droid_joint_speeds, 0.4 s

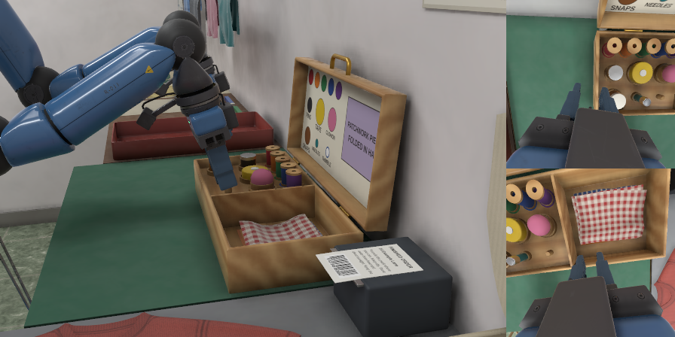R joints -3 16 104 -1 -105 1, 564 -189 877, 25 0 -97, 4 -100 1, 23. L joints -12 21 97 -1 -98 3, 606 104 883, 34 -6 -94, -16 -99 0, 37. Torso joints 642. Base. Camera 453 -1056 1177, 17 94 -31, 98 -19 -3

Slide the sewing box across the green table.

[-0.21, 0.14, -0.30, -0.06, 0.07, 0.27, 0.76, 0.40, 0.08, -0.36, 0.43, 0.60, -0.85, 0.65, 0.000, 0.000, 0.000, 0.000]
